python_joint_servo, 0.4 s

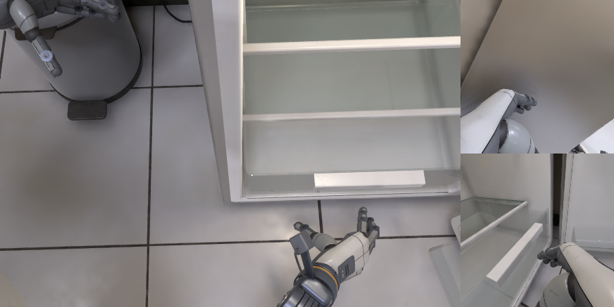R joints 1 31 -18 69 -146 10 -126, 478 -266 253, 40 52 -76, 80 -60 1, 96, tips 15 -12 123, 21 106 124, 4 106 125, -13 107 122, -28 104 102. L joints -22 28 19 117 98 -54 13, 371 159 520, 9 -95 -28, -100 -9 -1, 96, tips 15 12 123, 21 -106 124, 4 -106 125, -13 -107 122, -28 -104 102. Torso joints 154. Camera 261 -246 1104, 21 22 -95, 69 -73 -2
right.servo_j([0.022, 0.539, -0.317, 1.198, -2.556, 0.183, -2.194])
right.gripper.move(0.096)
right.move_thumb(0.015, -0.012, 0.123)
right.move_index(0.021, 0.106, 0.124)
right.move_middle(0.004, 0.106, 0.125)
right.move_ring(-0.013, 0.107, 0.122)
right.move_little(-0.028, 0.104, 0.102)
left.servo_j([-0.376, 0.491, 0.330, 2.040, 1.712, -0.945, 0.234])
left.gripper.move(0.096)
left.move_thumb(0.015, 0.012, 0.123)
left.move_index(0.021, -0.106, 0.124)
left.move_middle(0.004, -0.106, 0.125)
left.move_ring(-0.013, -0.107, 0.122)
left.move_little(-0.028, -0.104, 0.102)
torso.move(0.154)

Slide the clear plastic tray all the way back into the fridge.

right.servo_j([0.130, 0.346, -0.227, 1.060, -2.564, 0.195, -2.419])
